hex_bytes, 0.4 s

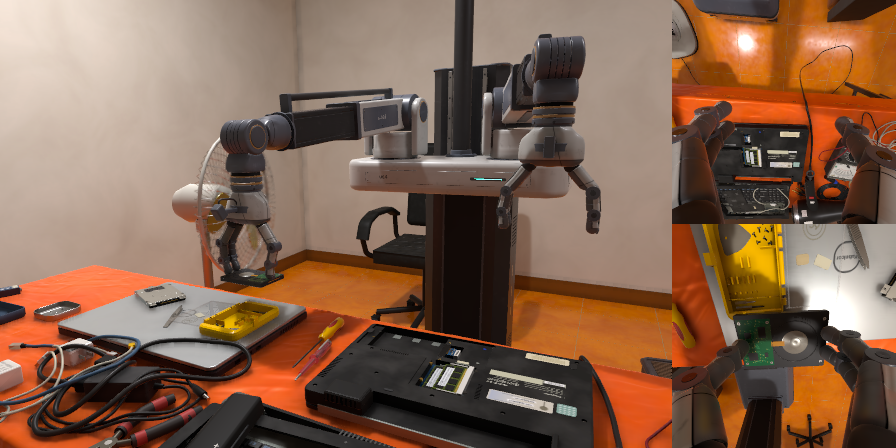R -170 248 846, -1 100 -2, -86 0 50, 76, tips 0 -46 146, 12 47 147, -12 47 147. L 330 148 720, -1 100 -1, 87 0 -49, 110, tips 0 64 146, 12 -62 147, -12 -62 147. Camera 346, -1 20 98, 100 3 0

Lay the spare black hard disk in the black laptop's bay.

85E3407FF7E48D57DD83480080080080080080080080080080080580180080080020B800800800800800800800800800
